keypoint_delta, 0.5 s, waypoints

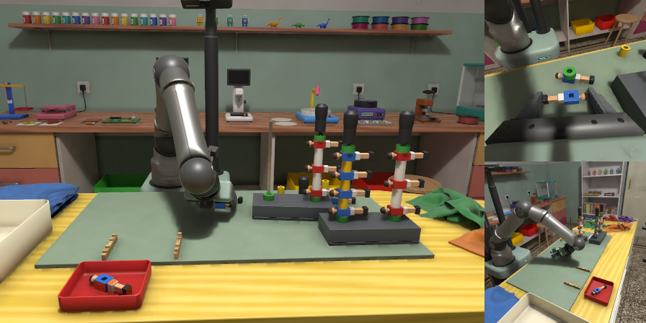R -66 365 923, 11 57 81, 99 0 -14, 88. Base. Camera 393, 0 27 96, 100 -1 0

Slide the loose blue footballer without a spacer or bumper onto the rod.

R499474502510501498490501500 B500500500
